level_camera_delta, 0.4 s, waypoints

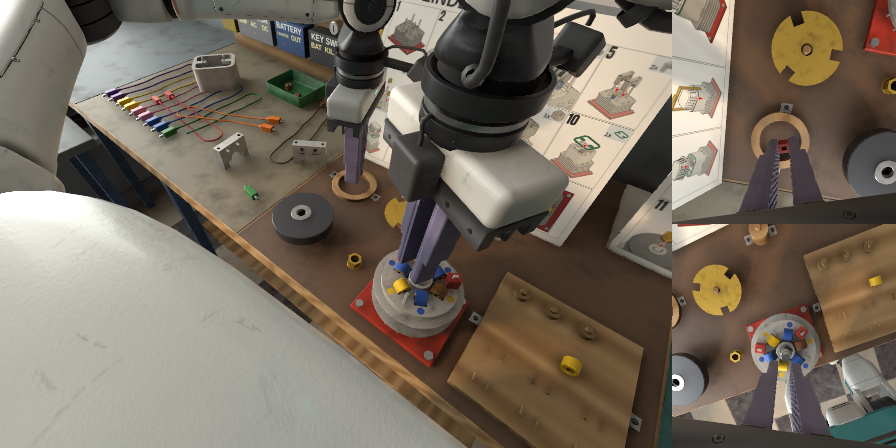R 86 277 176, 0 100 0, 37 0 -93, 16. L 32 361 417, 0 100 1, -36 1 -93, 13. Base. Camera 1252, 0 77 64, 100 0 0

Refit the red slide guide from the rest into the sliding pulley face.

R621481431500500500500 L510432367500519500496 B500500500
